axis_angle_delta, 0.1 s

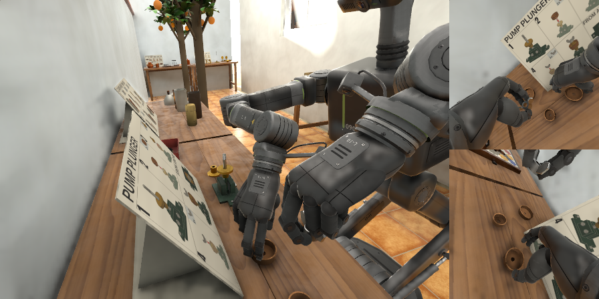R 503 128 52, 0 0 -100, 76 65 0, 64, tips 15 7 124, 24 87 126, 6 86 125, -10 40 66, -21 39 60. L 500 253 187, 0 -1 -100, -98 17 0, 15, tips 15 -31 124, 23 -60 125, 6 -60 125, -10 -43 56, -22 -42 51. Base. Camera 678 429 416, -30 -86 -42, -93 35 -5

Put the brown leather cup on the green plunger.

right position: -0.1 0.0 -0.5; gripper: 6.5; thumb: 0.1 0.0 0.0; index: 0.0 0.0 0.0; middle: 0.0 0.0 0.0; ring: 0.0 0.0 0.0; little: 0.0 0.0 0.0
left position: 0.0 0.0 0.0; gripper: 0.0; thumb: 0.2 -1.3 -0.4; index: -0.1 0.9 -0.3; middle: 0.0 0.3 -0.1; ring: 0.0 0.1 0.0; little: 0.0 0.0 0.0
